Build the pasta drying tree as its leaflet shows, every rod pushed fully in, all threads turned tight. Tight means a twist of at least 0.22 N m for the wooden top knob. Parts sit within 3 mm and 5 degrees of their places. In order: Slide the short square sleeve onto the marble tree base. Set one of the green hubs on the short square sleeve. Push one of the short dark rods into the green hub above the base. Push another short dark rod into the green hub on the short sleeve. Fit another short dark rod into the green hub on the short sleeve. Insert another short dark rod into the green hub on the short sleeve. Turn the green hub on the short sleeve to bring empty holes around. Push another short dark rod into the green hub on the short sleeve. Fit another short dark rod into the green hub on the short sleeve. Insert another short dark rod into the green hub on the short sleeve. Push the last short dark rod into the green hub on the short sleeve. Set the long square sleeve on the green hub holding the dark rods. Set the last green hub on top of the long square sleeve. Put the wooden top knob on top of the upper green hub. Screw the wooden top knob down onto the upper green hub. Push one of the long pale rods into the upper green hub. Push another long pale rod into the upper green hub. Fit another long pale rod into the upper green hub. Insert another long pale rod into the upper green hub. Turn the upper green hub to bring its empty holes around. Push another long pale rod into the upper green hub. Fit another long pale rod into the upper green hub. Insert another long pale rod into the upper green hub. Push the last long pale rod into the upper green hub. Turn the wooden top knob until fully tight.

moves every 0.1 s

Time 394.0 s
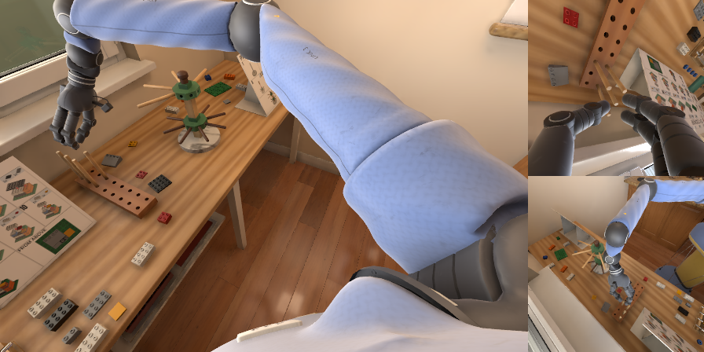C549 R352616392456583465498461408018t500479676i515519678m485519678e494539389

R500506498
hold
hold
R500499499
hold
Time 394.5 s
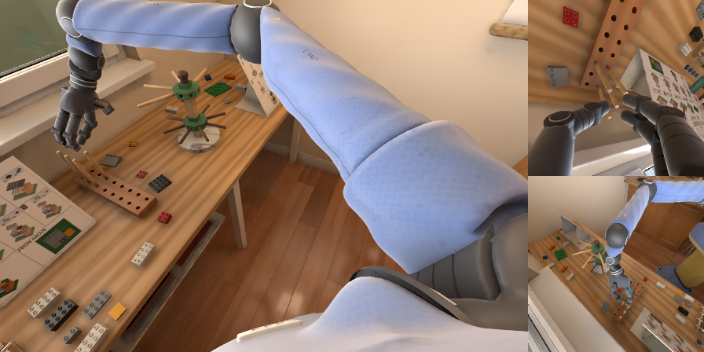C549 R352617392456583466498461408018t500479676i515519678m485519678e495540389

hold
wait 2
R499505499
R499511499
R500516499
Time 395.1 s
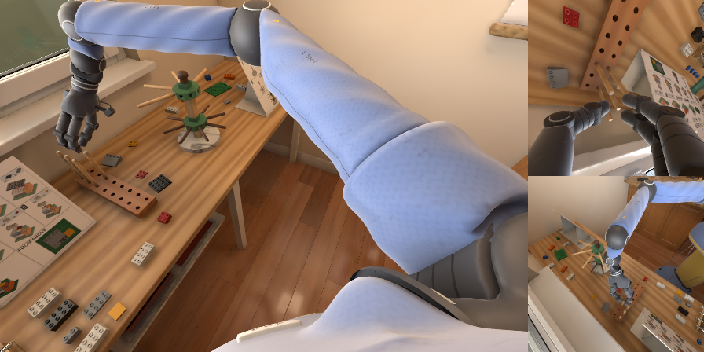C549 R351620392456583465498461408018t500479676i515519678m485519678e494542389

R500517499
R500514499
R500510499
R500506499
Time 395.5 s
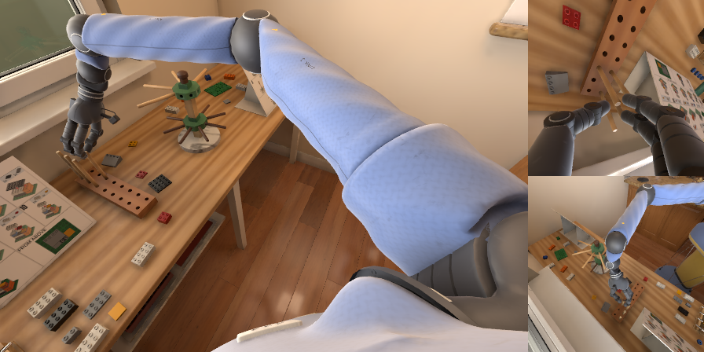C549 R352627392456583465498461408018t500479676i515519678m485519678e494546389

R500503498
hold
R499499499
hold
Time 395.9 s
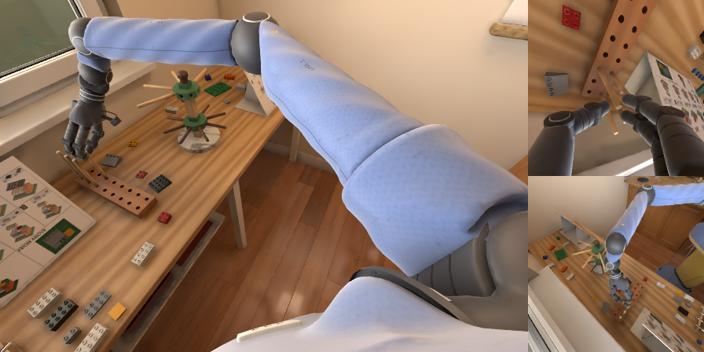C549 R352628392456583466498461408018t500479676i515519678m485519678e494547389

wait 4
Rt500504500i500495500m500495500
hold
Rt500504500i500495500m500495500
Rt500504500i500495500m500495500
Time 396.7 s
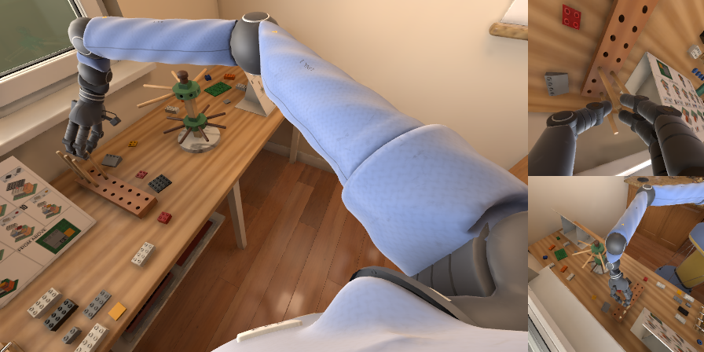C549 R351628392456583466498461408010t500483676i515515678m485515678e494547389

Rt500504500i500495500m500495500
Rt500504500i500495500m500495500
Rt500499500i500500499m500495500
Rt500505498i500495498m500497498
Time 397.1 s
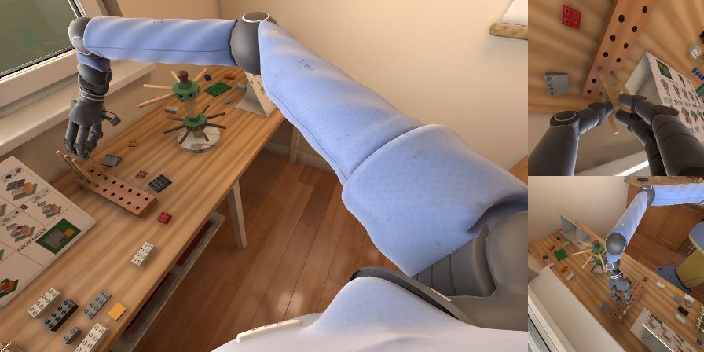C549 R351628392456583466498461408004t500485677i515513679m485509678e494547389

Rt500511495i500491496m500494496
Rt500516493i500487495m500491495
Rt500513494m500493497
Ri500486495
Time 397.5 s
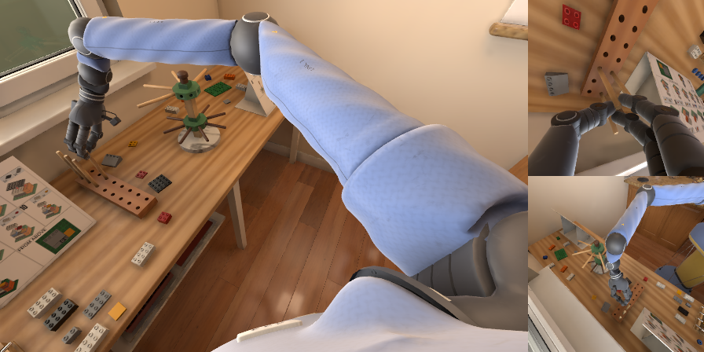C549 R351628392456583466498461408000t500488675i515513678m485502674e494547389

Ri500485494
Rm500497499
hold
Rt500506497i500492497m500499499
Rt500501500i500499500m500501500
Rt500499500i500501500m500502500
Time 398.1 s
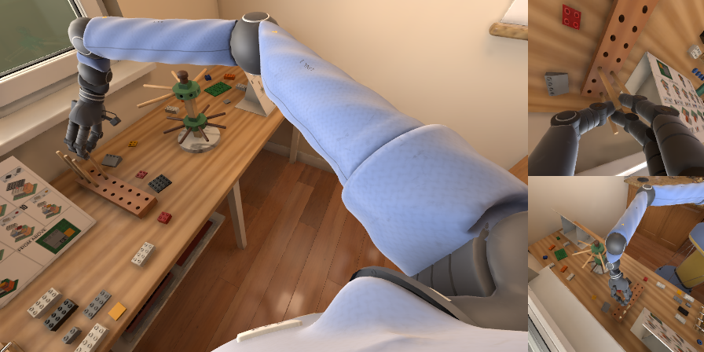C549 R351628392456583466498461408000t500487676i515514679m485502674e494547389

Rt500497500i500503500m500503500
Rt500496499i500503499m500504500
Rt500493500i500506499m500511501
Ri500505500m500512503
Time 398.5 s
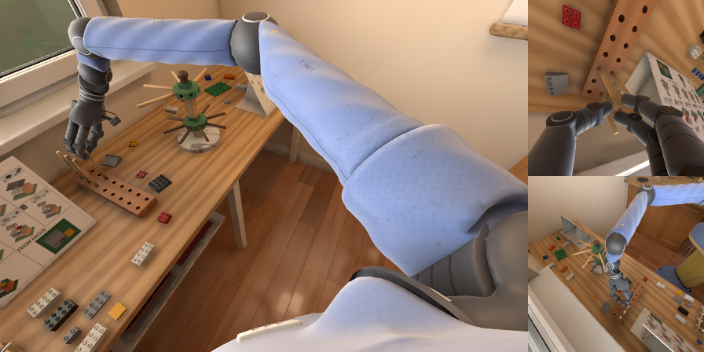C549 R351628392456583466498461408009t500482675i515518678m485509675e494547389

Rt500496501i500503500m500511503
Rm500507502
Rt500499501m500504501
hold
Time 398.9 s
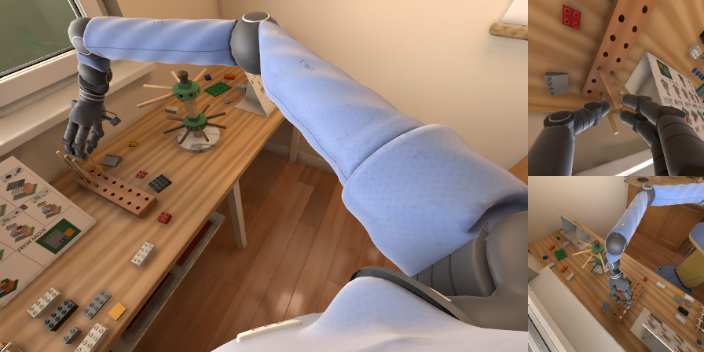C549 R351628392456583466498461408017t500479676i515520678m485518677e494547389

hold
R501499499t500505500i500495500m500496501
hold
Rt500505500i500495500m500496500
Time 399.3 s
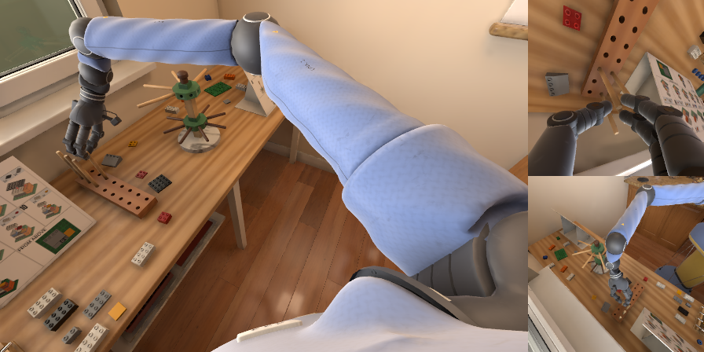C549 R352628392456583466498461408010t500483676i515516678m485516678e495547389

Rt500505500i500495500m500494500
Rt500505500i500495500m500494500
Rt500502500i500498500
hold
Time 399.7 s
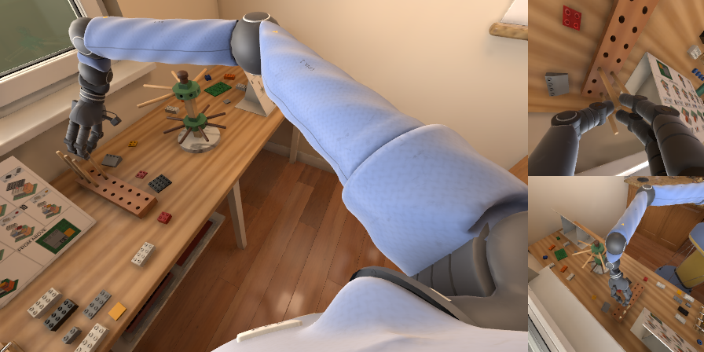C549 R352628392456583466498461408004t500486677i515514679m485510678e494547389

Rt500506497i500494497m500496498
Rt500512495i500489496m500493496
Rt500516493i500487495m500490495
Ri500487495
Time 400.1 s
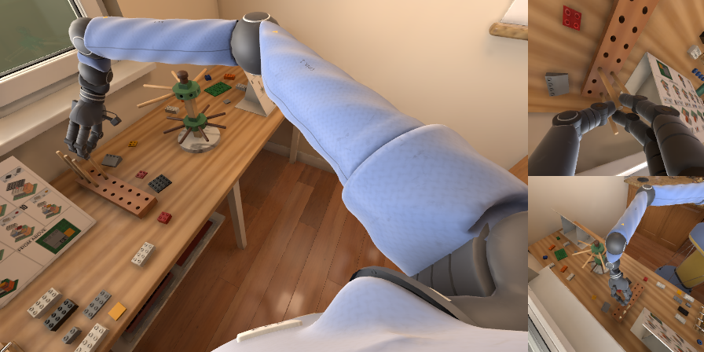C549 R352628392456583466498461408000t500490676i515514679m485503675e494547389

Rt500513494i500485494
hold
hold
R500490499
R500480499
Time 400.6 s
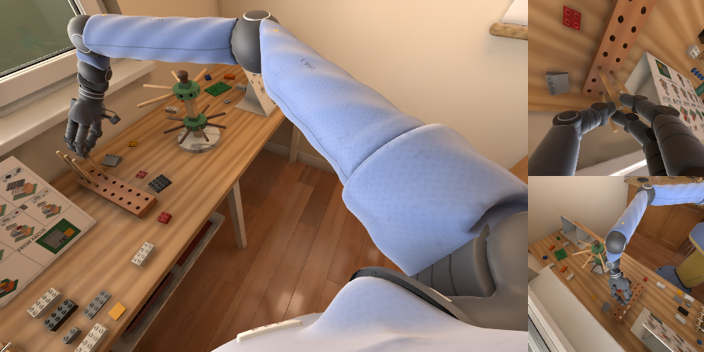C549 R352625392456583466498461408000t500490676i515514679m485502675e495546389

R501468498
R505460498502499500500
R518457499507496504500
R532459500512494507500e549477515
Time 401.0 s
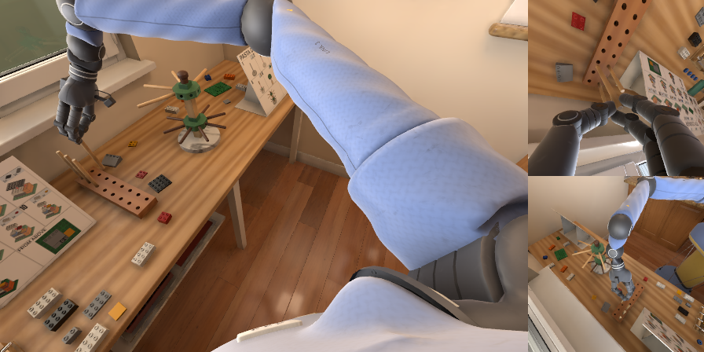C549 R358609392454583470503468405000t500490676i515514679m485502675e501537391

R545473502516492509500
R550488501519490510500
R553496502521489510500
R557498501523489510500i500484493
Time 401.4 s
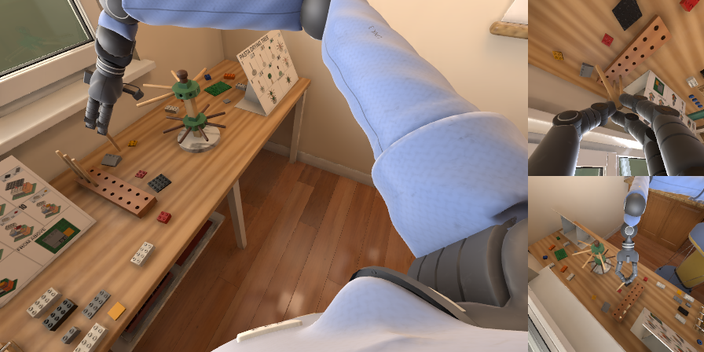C549 R376603393445583486517495402000t500490676i515514679m485502675e531531398

R560498501525489509500e577496504
R561498501526489507500
R561498501527489505500
R560499501527490504500
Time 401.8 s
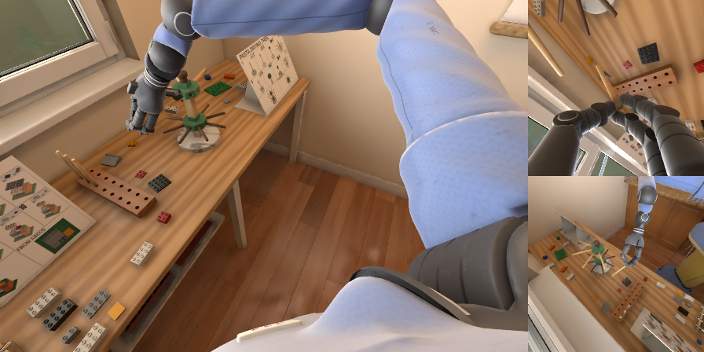C549 R406602395436576512532541415000t500490676i515514678m485502675e563529398

R560499501527490503500e570503488
R560499502527491502500e568506485
R560498502528492500500e567510482
R560499501528493499500e568515478
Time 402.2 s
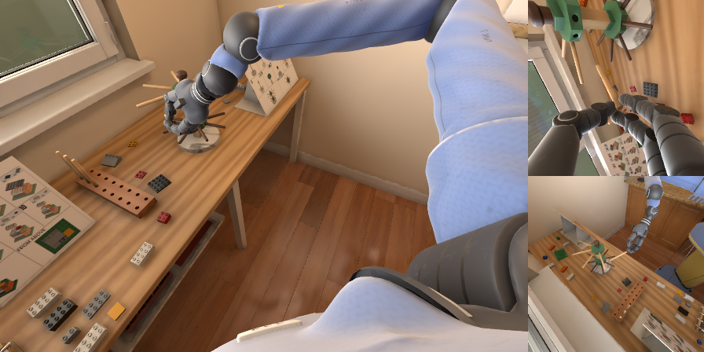C549 R429601397432566531540570440000t500490676i515514678m485502675e593531392

R558500501528494498500e566519475
R554499502527495497500e564521471
R544504506523496496500
R529511512518497496500
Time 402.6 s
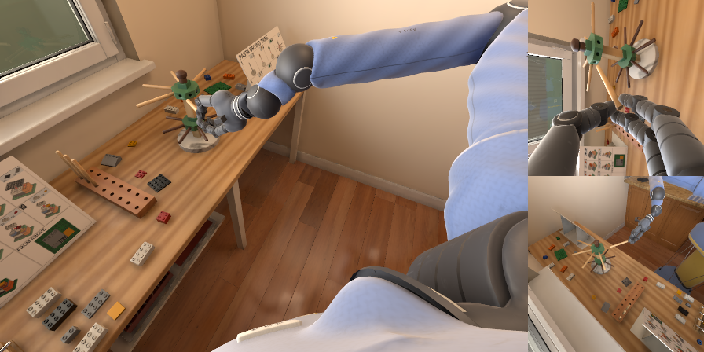C549 R454602400431552551547585478000t500490676i515514678m485502675e618539381

R513515515512498498500
R500514514
R495509510502500500500
R496505504t500511495i500483493
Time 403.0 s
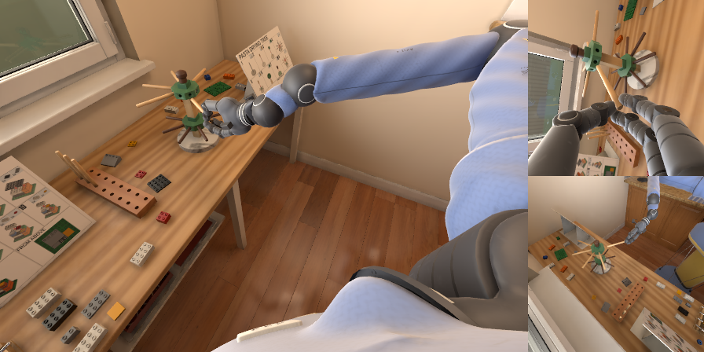C549 R455608406431549554549586485000t500490676i515514678m485502675e623547379

R498502501
hold
hold
hold
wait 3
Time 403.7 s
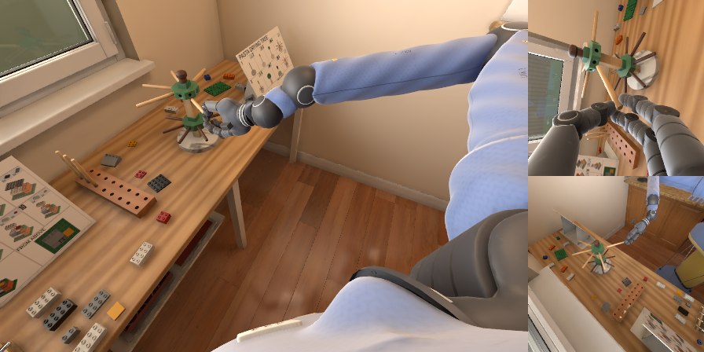C549 R455608406431548554549586485000t500489676i515514678m485502675e623548379

R496497502501501500500
R492495506501503501500
R492496506
R495497502
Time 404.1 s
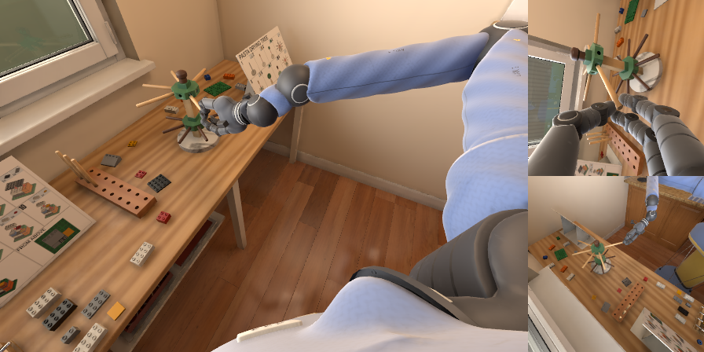C549 R453608409432548556548587484000t500489676i515514678m485502675e620548381

R499497500501501500500
hold
hold
hold
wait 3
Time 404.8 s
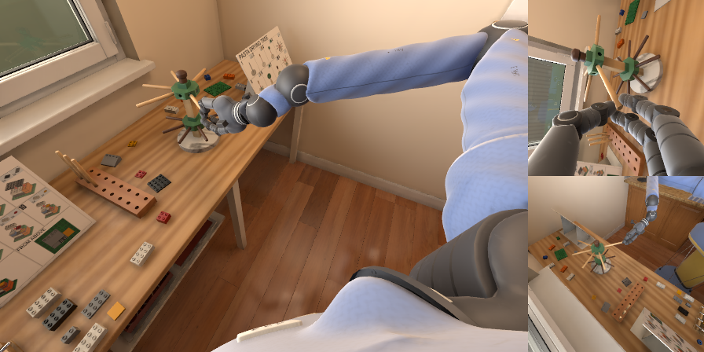C549 R453607409433547557547587484000t500489676i515514678m485502675e619548381

R498498500e501498499
R497498501
R497498502
R498499501
